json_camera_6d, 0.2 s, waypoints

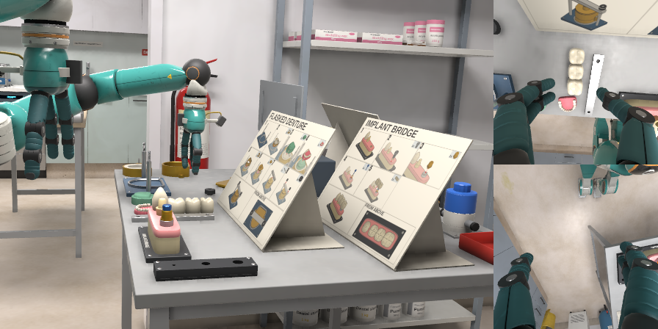R -271 -10 772, -4 98 18, -8 -18 98, 126, tips 0 -75 146, 12 74 147, -12 74 147. L -140 2 1453, -6 98 18, 28 19 -94, 62, tips 0 40 145, 12 -39 147, -12 -39 147. Base. Camera 398, 5 -98 -18
{"right": {"position": [-0.271, -0.010, 0.772], "rotation": [-0.996, -0.030, -0.087, -0.080, -0.183, 0.980], "gripper": 0.126, "thumb": [0.000, -0.075, 0.146], "index": [0.012, 0.074, 0.147], "middle": [-0.012, 0.074, 0.147]}, "left": {"position": [-0.140, 0.002, 1.453], "rotation": [0.958, 0.003, 0.288, 0.282, 0.192, -0.940], "gripper": 0.062, "thumb": [0.000, 0.040, 0.145], "index": [0.012, -0.039, 0.147], "middle": [-0.012, -0.039, 0.147]}, "base": [0.000, 0.000, 0.000]}

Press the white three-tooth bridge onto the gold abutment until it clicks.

{"right": {"position": [-0.271, -0.010, 0.772], "rotation": [-0.996, -0.030, -0.087, -0.080, -0.182, 0.980], "gripper": 0.126, "thumb": [0.000, -0.075, 0.146], "index": [0.012, 0.074, 0.147], "middle": [-0.012, 0.074, 0.147]}, "left": {"position": [-0.141, 0.035, 1.459], "rotation": [0.958, -0.002, 0.285, 0.280, 0.195, -0.940], "gripper": 0.062, "thumb": [0.000, 0.040, 0.145], "index": [0.012, -0.039, 0.146], "middle": [-0.012, -0.040, 0.146]}, "base": [0.000, 0.000, 0.000]}
